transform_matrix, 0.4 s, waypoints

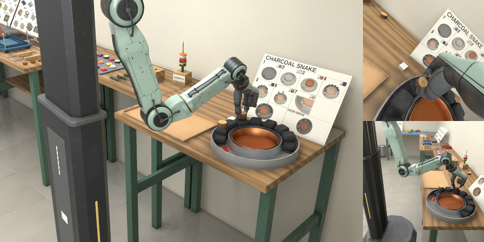R 605 -73 91, 1 0 -100, 97 23 1, 17, tips 20 31 148, 20 81 150, 8 54 76, -14 52 67. Base. Camera -647 -1196 836, 57 70 -43, 78 -63 3
matrix: -0.228 0.974 0.007 0.605 0.974 0.228 0.001 -0.073 -0.001 0.007 -1.000 0.091; gripper: 0.017; thumb: 0.020 0.031 0.148; index: 0.020 0.081 0.150; middle: 0.008 0.054 0.076; ring: -0.014 0.052 0.067
base: 0.000 0.000 0.000

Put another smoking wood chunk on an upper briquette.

matrix: -0.228 0.974 0.008 0.605 0.974 0.228 0.000 -0.073 -0.002 0.008 -1.000 0.085; gripper: 0.002; thumb: 0.021 0.045 0.145; index: 0.022 0.067 0.147; middle: 0.008 0.053 0.076
